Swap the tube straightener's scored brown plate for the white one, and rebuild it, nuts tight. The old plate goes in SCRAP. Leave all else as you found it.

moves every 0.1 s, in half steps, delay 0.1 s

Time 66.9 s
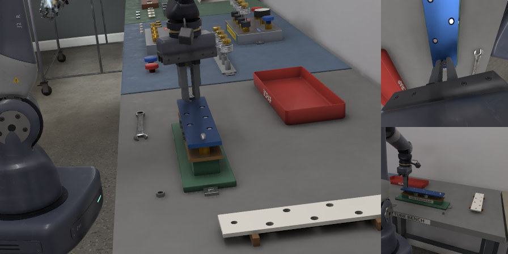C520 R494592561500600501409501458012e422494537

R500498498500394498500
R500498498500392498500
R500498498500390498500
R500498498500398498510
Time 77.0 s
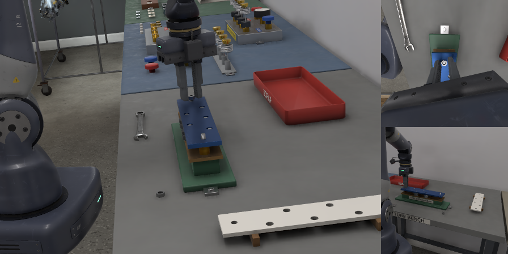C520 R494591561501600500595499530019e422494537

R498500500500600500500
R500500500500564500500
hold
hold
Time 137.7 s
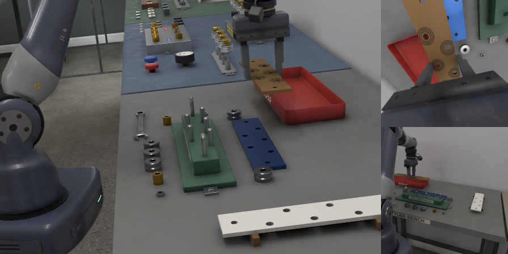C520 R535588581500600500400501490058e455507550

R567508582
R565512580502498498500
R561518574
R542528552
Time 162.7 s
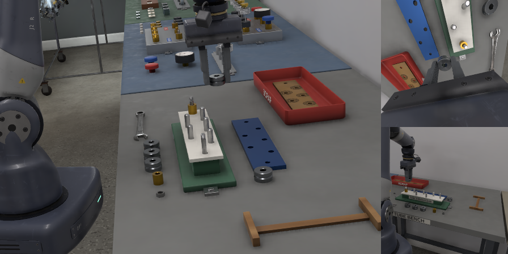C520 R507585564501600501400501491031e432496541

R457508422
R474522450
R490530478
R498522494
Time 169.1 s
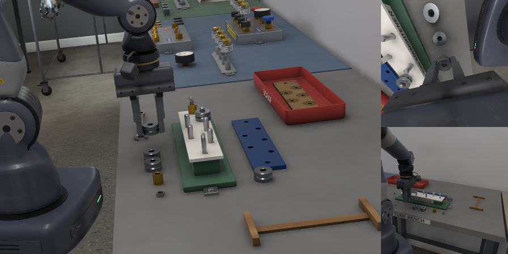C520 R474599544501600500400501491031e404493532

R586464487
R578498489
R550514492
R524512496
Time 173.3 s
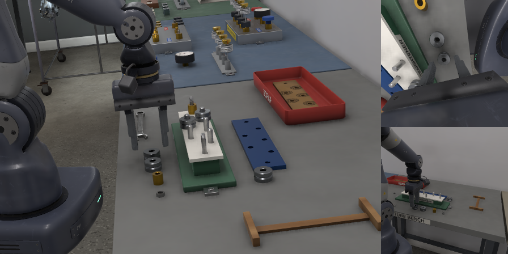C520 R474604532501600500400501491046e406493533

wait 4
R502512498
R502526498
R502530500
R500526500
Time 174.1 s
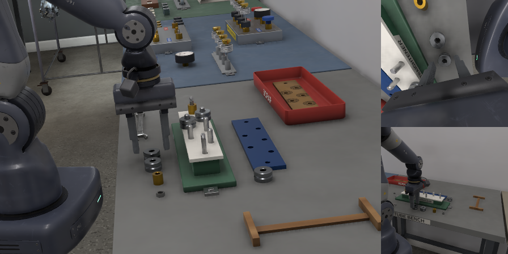C520 R474607532501600500400501491046e409493533

R498516500
hold
hold
R500500498500500500460
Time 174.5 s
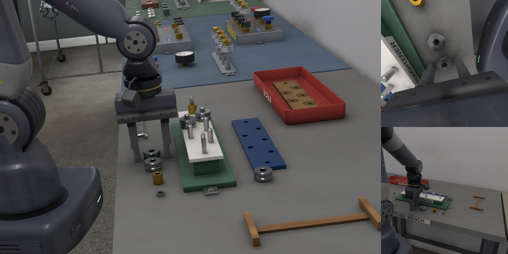C520 R474610532501600500400501491046e412493533

R500500498500500500460
R502500500500500498460
hold
hold
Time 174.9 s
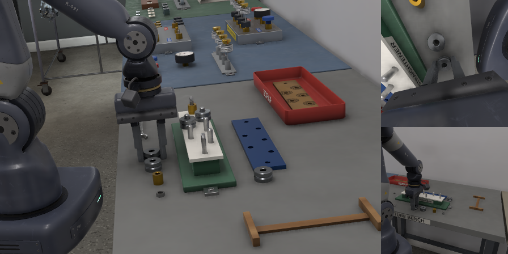C520 R474610532501600500400501491032e412493533

R500500498
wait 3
R500472500
R500442500
R506416500
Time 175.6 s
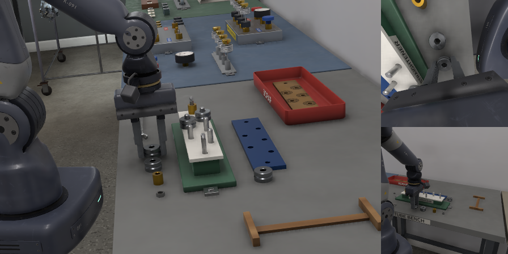C520 R474606532502600500400502491031e410493533

R520408500
R550424502
R580452505
R598480507
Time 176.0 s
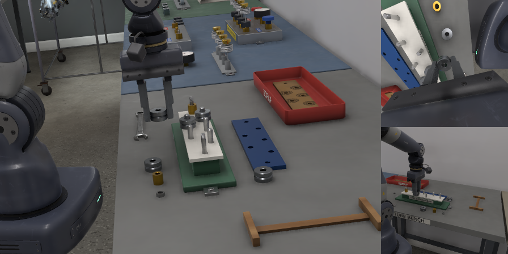C520 R482590532502600500400502491031e403493533

R596496507
R572510505
R544518502
R520512500
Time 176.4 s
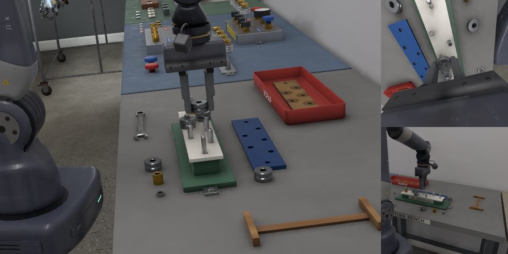C520 R499590534501600500400501491031e421493533

hold
hold
hold
hold
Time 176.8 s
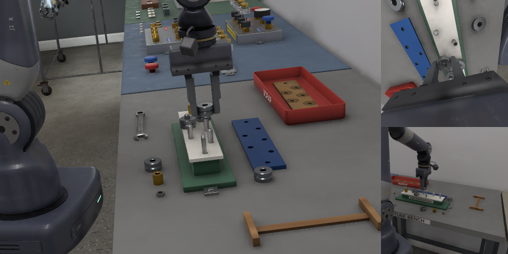C520 R501591534502600500400502491031e424494533

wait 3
R498500498
hold
hold
R498498500
R498502500
R500508500
R500516500
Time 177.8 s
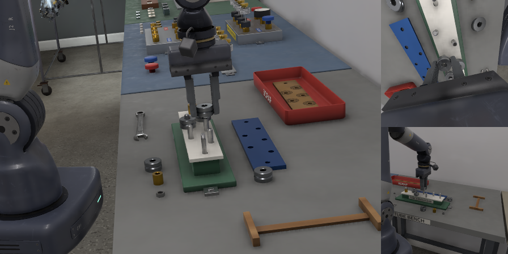C520 R501591534502600500400502491031e424494533

R500522500
R500526500
R500530500
R500522500
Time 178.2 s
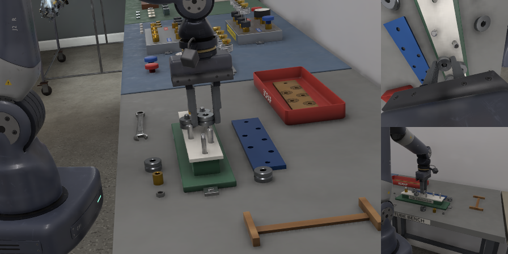C520 R501597534502600500400502491031e427494533

R500510498
hold
hold
R500500498500500500515
hold
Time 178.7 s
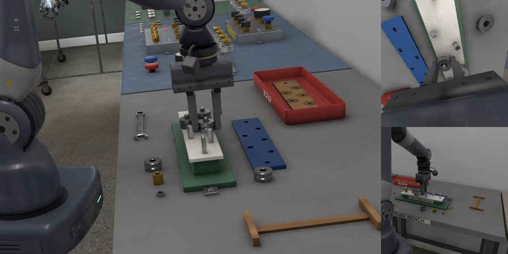C520 R501599534502600500400502491031e428495533

hold
R498498500
hold
hold
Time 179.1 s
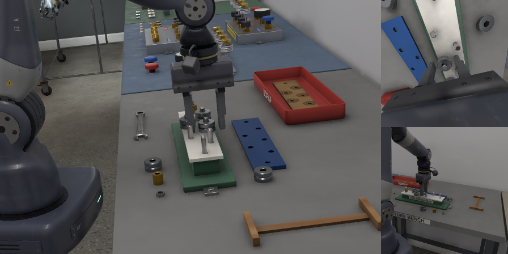C520 R501599534502600500400502491046e428495533

hold
R498470500
R492444496
R464446480
R434466462
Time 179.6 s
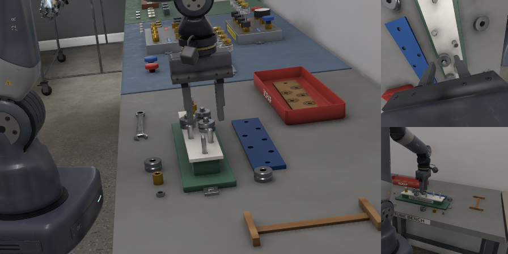C520 R500593534502600500400502491046e425494533

R412486451
R408506449
R418538455
R436564464
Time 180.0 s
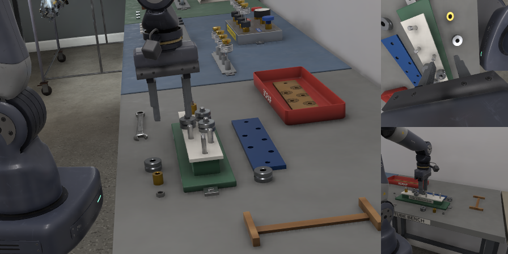C520 R484589525502600500400502491046e407493533

R464568480
R488558492
R498534498
R500512498
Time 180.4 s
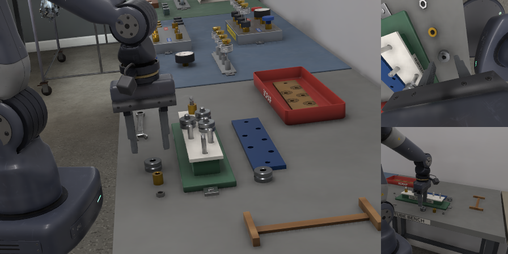C520 R475602520502600500400502491046e407493533

hold
hold
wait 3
R502500500
hold
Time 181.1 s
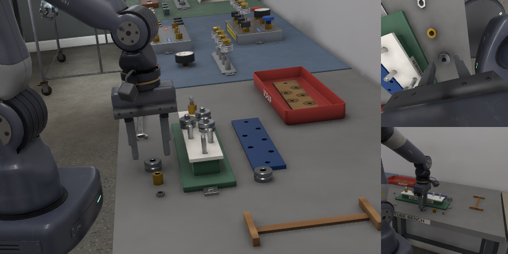C520 R475604520502600500400502491046e409493533

hold
hold
R500512500
R500526498
R500530498
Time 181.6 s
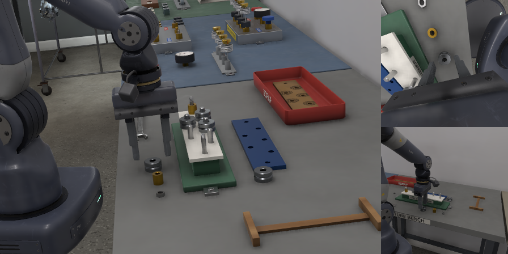C520 R475605520502600500400502491046e410493533

R500526500
R500516500
hold
hold
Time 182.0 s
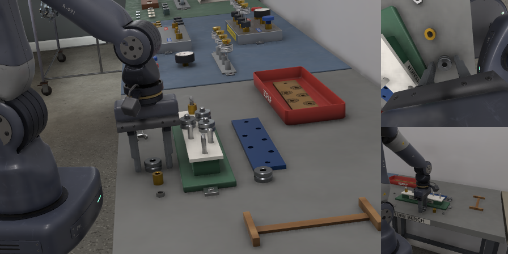C520 R475610520501600500400501491046e414493532

R500500498500500500460
R500500498500500500460
R500500500500500500460
R500500500500500500466
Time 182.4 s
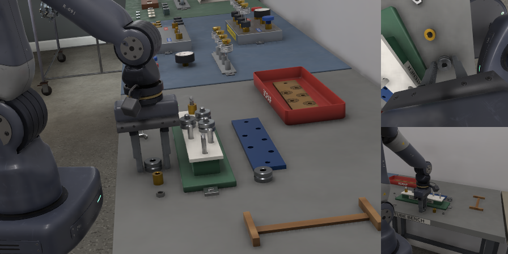C520 R475610520501600500400501491034e415493532

hold
hold
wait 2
R500468500
R502436500
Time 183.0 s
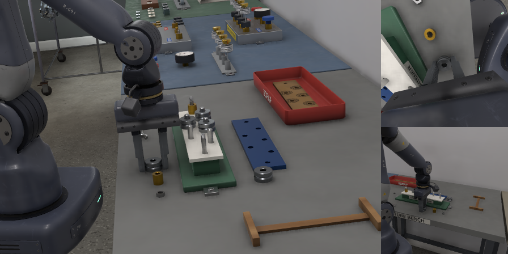C520 R475610520501600500400501491031e415493532

R510410502
R526404508
R558428518
R582464523
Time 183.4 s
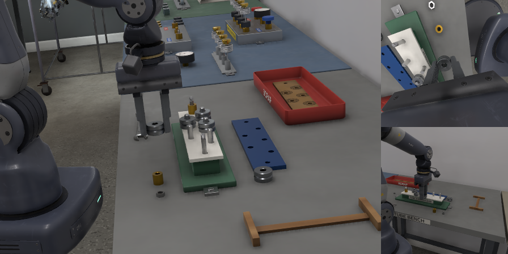C520 R479591521502600500400502491031e405493534

R576496519
R550514514
R524514508
hold
